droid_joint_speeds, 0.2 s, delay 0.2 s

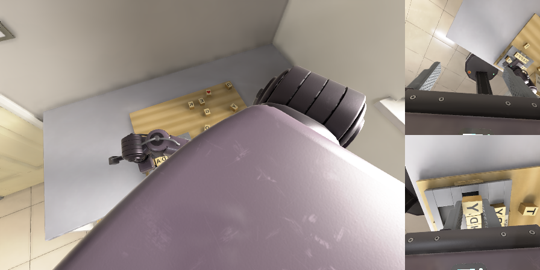R joints -3 8 -26 102 -25 -91 -10, 398 -80 73, 11 -6 -99, 88 -46 12, 33. L joints 144 15 -140 74 -81 57 130, 546 192 541, 0 0 -100, 0 -100 0, 110. Torso joints 869. Base. Head -50 64. Camera 96 -48 759, 28 -34 -90, -77 -64 0

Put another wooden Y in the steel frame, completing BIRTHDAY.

[0.03, 0.08, -0.07, -0.15, 0.03, 0.17, 0.05, 0.82, 0.00, -0.01, 0.00, -0.01, 0.00, 0.00, 0.00, 0.00, 0.000, 0.000, 0.000, 0.00, 0.00, 0.00]
